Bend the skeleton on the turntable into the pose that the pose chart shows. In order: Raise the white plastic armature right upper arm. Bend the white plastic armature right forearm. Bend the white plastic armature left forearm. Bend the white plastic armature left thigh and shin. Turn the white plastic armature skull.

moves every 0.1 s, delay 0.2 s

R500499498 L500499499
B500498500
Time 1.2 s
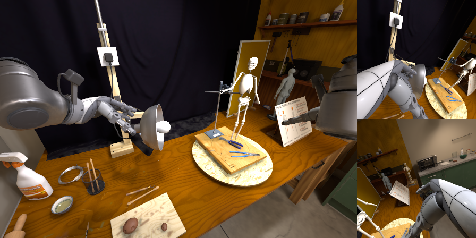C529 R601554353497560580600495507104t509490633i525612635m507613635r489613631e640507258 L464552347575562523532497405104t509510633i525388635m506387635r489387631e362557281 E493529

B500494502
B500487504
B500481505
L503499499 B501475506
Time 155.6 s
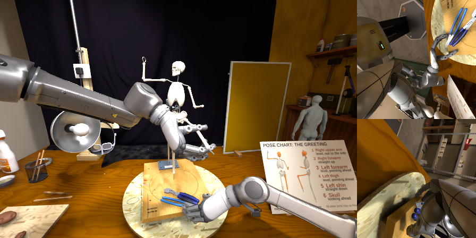C515 R518615364455552573424521438079t511504633i525598635m496600635r484597631e627590299 L520544351593526527499431572053t510504635i525417636m505453624r482431636e411491301 E500515

hold
Rm526499501 L498515502495499500500
L497517501494499501500e503503505
L497518500494499502500
L496519501494498502500
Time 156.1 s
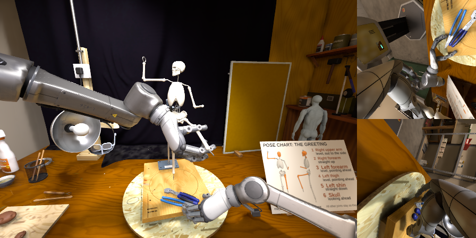C515 R518615364455552573424521438079t511504633i525598635m496599635r484597632e627590299 L520545351592527527499430572055t509506634i525417636m505453624r482431636e411491300 E500515

Rm526498501 L497520501
Rm526497501 L497520502
L497520503495499499500
Rm526496501 L498520504
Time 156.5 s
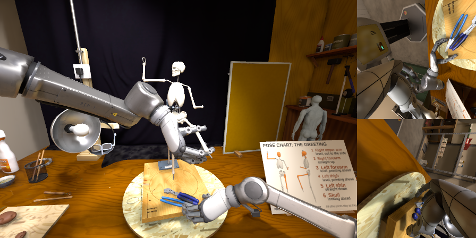C515 R518615365455552573424521439079t511504633i525599635m495600635r483598632e627591299 L519547350591531528501431572060t509511633i525417636m505453624r483432636e413489299 E500515

L498521504494499498500
Rm526496501 L498521504
Rm526496501 L497521504494499498500
L497522504
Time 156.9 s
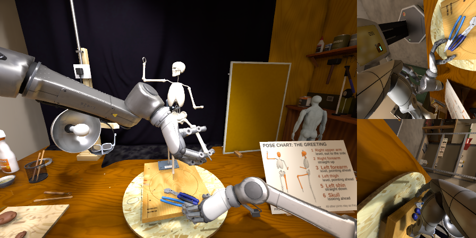C515 R518615365455552573424521439079t511504633i525599635m495600635r483598632e627591299 L519548351591531529502429570063t508514632i525417636m505453624r483432636e413489299 E500515

Rm526495501 L498522504
L498522505493499497500
L497522506
L497521506493499498500
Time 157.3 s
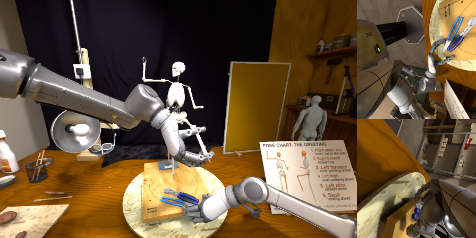C515 R518615365456552573424521439079t511504633i525599635m496599635r483597632e627591300 L519549351590531529503428569066t508517631i525417636m505453624r482430636e413489299 E500515

L497522507
L497522507
L497522507492499497500
L496522507
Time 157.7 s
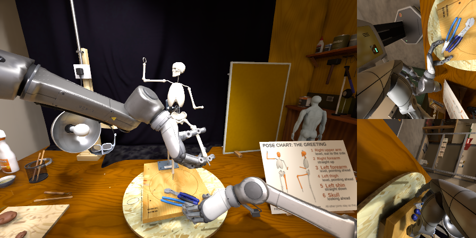C515 R518615365456552573424521439078t511504633i525599635m496598635r484597632e627590300 L519551351590530531502426567067t508518630i525417636m505453624r482427637e412489300 E500515

R501519503r501503500 L496522508491500498500
L496523508491500498500
Rm526499500 L496523509
L496523509491499497500
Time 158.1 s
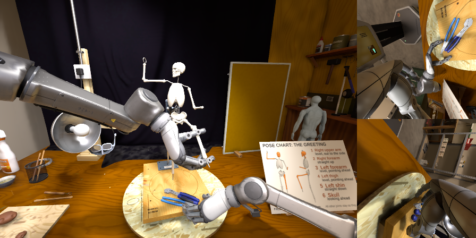C514 R518615365456552573424521439078t511504633i525599635m496597635r483597632e627590300 L519552351590530531503424565068t508519630i525417636m505453624r482428637e412490300 E500515

L496523509
Rm527500501 L496523508490499498500
Rm527501501 L496523509
R502519503 L496523509490500497500
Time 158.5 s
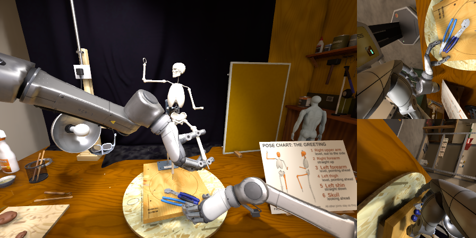C514 R518615365456552573424522439077t511504633i525599635m496596634r483598632e627590300 L519553352590529532502423563068t508519629i525417636m505453624r482429637e412490300 E500515

hold
Rm527502501r501501500 L496521508
hold
Rm528503501
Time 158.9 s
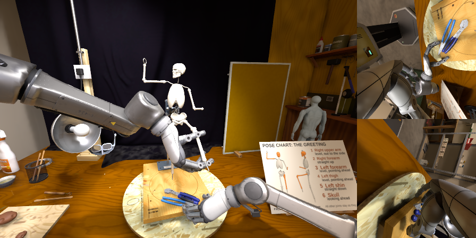C514 R518615365456552573424522439077t511504633i525599635m496596635r483598632e627590300 L519554352590529532503422562068t508519629i525417636m505453624r482429637e412490301 E500515

L497523508490500497500t505467508r499502500
L498520509497502497500t501489504r500501500
Rm528504501 L499516510505504497500t500499500r500499500
L500509510508504497500i500499500m500499500r500498500e494509505
Rm528505501r501502499 L501503508509504497500i500498500m500498500r500497500e495505503
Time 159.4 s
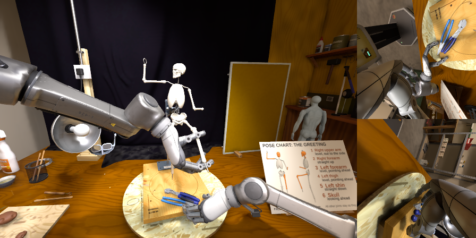C515 R518615365456552573424521439077t511504633i525599635m496596635r483598632e627590300 L519555352590528532504419559071t507523628i525417636m505453624r483430637e411491301 E500515

L502498507510504497500
Rm528506501 L502496505511504498500t500497502i500496500m500496501r499496499
Rm529505501 L501502497508502499500i500496500m500496501r499496499
Rm529505501 L501509488t500497501i500496500m500493503r501498499
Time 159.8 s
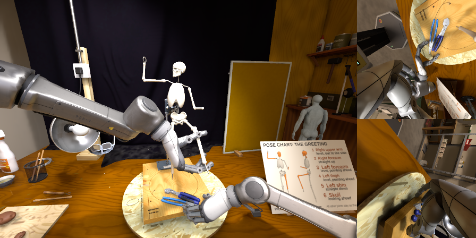C515 R518615364455552573424521438078t511504633i525599635m496597634r483598631e627590298 L520556353593520531505411544071t507521628i525415636m505452624r483427637e409492300 E500515

Rr501500500 L501514484502500500500t501496502i500495500m500489506r503502498
L501517483502500500500t501496502
Rm529504502 L500520487502500500500m500494503r502502499
L499522494t501494502
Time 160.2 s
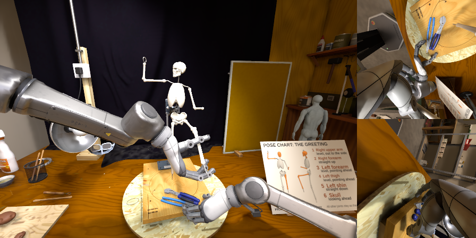C515 R518615364455552573424521438079t511504633i525599635m496599634r483599631e627590298 L521558349594517531505407537075t508518630i525410636m505444627r483425635e407493300 E500515

L496525504500500499500t501491503
L494525513501500498500t501491504
L493523518501500498500t501493503
L493520521500500498500
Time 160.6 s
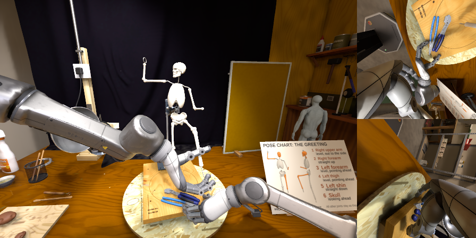C515 R518615364455552573424521438078t511504633i525599635m496598635r482599631e627590298 L521566346594516531505406534078t508517630i525408636m505438630r485427634e405497303 E500515

L493518523500500498500
L493515524500500498500t501493502
L493512523
L494508519500500499500
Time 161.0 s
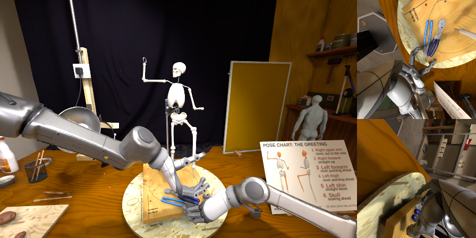C515 R518615364455552573424521438078t511504633i525599635m495598635r482599631e627590298 L518574353594513532502405532076t508515631i525408636m505438630r485427634e402506308 E500515

Rm530505501 L496505513
Lt500498501
Lt500499500
hold
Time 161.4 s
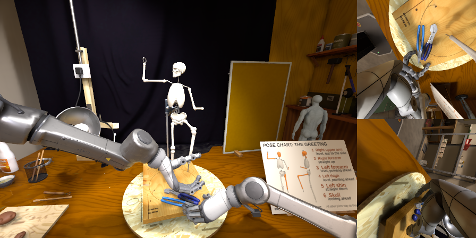C515 R518615364455552573424521438078t511504633i525599635m495598635r482599631e627590298 L516576360594511531501405530073t509512632i525408636m505438630r485427634e402511310 E500515

Lt500498500
Lt500498500
hold
hold
Lt500501500
Lt500502499
hold
hold
Rm530504501
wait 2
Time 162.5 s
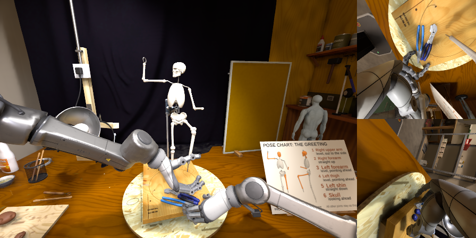C515 R518615364455552573424521438079t511504633i525599635m495598635r482599631e627590298 L516577360594511532501405530070t509510632i525408636m505438630r485427634e401511310 E500515

Rr501500500
hold
hold
hold
Rm530503501
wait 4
Rm531503502
hold
hold
Rm531502501
Rr501501500
hold
R500519502m531501500
hold
hold
hold
Rm531500501
hold
hold
Rm531499501r501500500
hold
hold
hold
Rm531498501
hold
hold
hold
Rm531498501
Rm531497501
hold
hold
hold
Rm531497501
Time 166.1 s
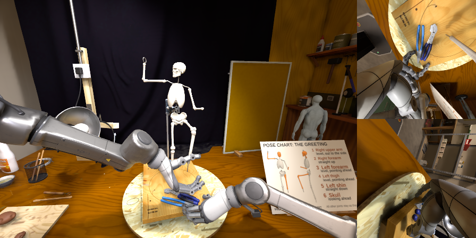C515 R518616364455552572424520438078t511504633i525599635m494598635r481598631e627591298 L516577360594511532501405531070t509510632i525408636m505438630r485427634e401512310 E500515

hold
hold
Rm531496501
hold
hold
Rr501501500
hold
hold
hold
Rm531496501
hold
hold
hold
hold
hold
hold
hold
Rm531495501
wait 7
L499498496498499502500t501491504i500501500m501475505r503484497e507488496
L500496489496498505500t502487503i500503500m501473505
L501495482495496508500t502485502
L501495480494492508500t501492500
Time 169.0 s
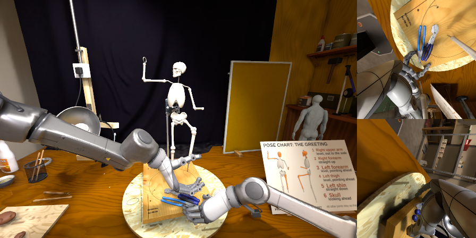C515 R518616364455552572424520438078t511504633i525599635m494598635r481598631e628591298 L516576358594514532503405532074t509507634i525408636m506426634r487419633e403509309 E500515

L502494480495484506500t501495499i500501500
R501518502 L502494483496477502500t501494499
Rm531496501 L500497488498474497500t501492499
L499501494500474493500t500493500i500506500m500503500
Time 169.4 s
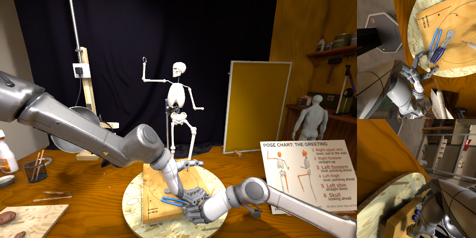C515 R518616364455552572424520438078t511504633i525599635m494598635r481598631e627591298 L517574350585525547505408540067t511494634i525411636m506411635r488411631e410494302 E500515

L498503497501475489500t500499500i500501500m500499500
L498503497502477485500t500497500i500501500m500501500
Rm531497501 L498501497502480482500t500500499i500497500m500498500
Rr500501500 L498499496501482479500t500499500
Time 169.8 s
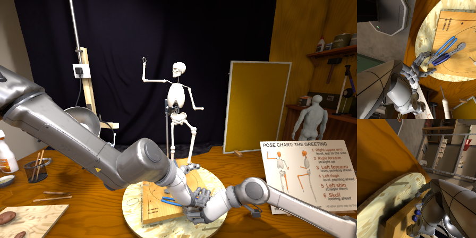C515 R518616364455552572424521438078t511504633i525599635m494597635r481598631e627591298 L516574349563516576478410537058t512487634i525414636m506412635r488411631e414490300 E500515

L499496496501486476500t500501500m500499500
L500493496500490474500
Rr501501500 L500491497499494472500
Rm531498501 L500490498499497472500
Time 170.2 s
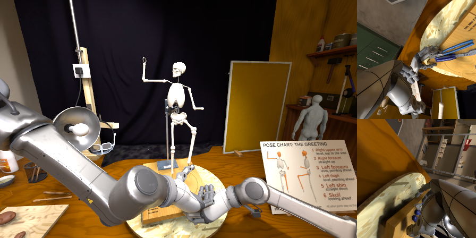C515 R518616364455552572424521438078t511504633i525599635m494597634r480598631e627591298 L515572347544498590442422526059t512487634i525412636m506411635r488411631e407506310 E500515

L499491499499500472500
L497492500498503472500
L494495501496507473500e471564495
Rm531499501 L492498502493509475500
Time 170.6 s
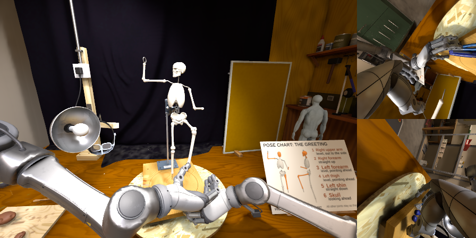C515 R518616364455552572424521438078t511504633i525599635m494597634r480598631e627591298 L515567346536484592415454525059t512487634i525412636m506411635r488411631e397531316 E500515

L492498506487507482500
L494496510480504488500
Rm531499502r502501500 L498490509476500491500
L501485508475495492500
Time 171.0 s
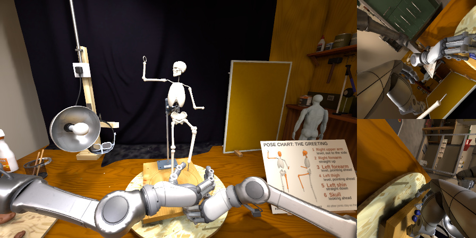C515 R518615364455552572424521438078t511504633i525599635m494597634r480599631e628590298 L512565347539488591408488538059t512487634i525412636m506411635r488411631e386553313 E500515

R502518502m531499502 L502485507477490492500e511473505
L503488506479486491500e517475509
R501519502m532499501 L503492508485482489500e525486514
L503496509491479488500e531502520
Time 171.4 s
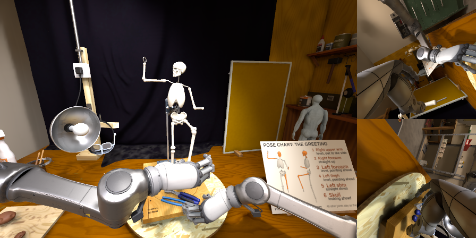C515 R518616364455552572424521438078t511504633i525599635m494598635r480599631e628591298 L512561350530517594405513528059t512487634i525412636m506411635r488411631e386547312 E500515

L502497509497479486500e533515522
Rr501500500 L501497505503482485500
Rr501500500 L500498502505487488500
L500498500504491492500
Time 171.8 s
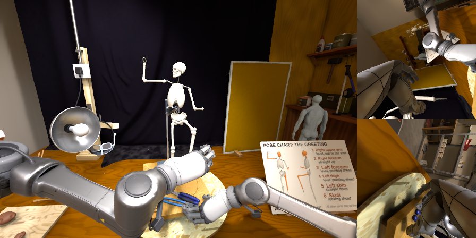C515 R518616364455552572424520438078t511504633i525599635m493598635r480599631e627591298 L512559354507525597406534498060t512487634i525411636m506411635r488411631e397545320 E500515

L499500500502495496500
hold
hold
hold
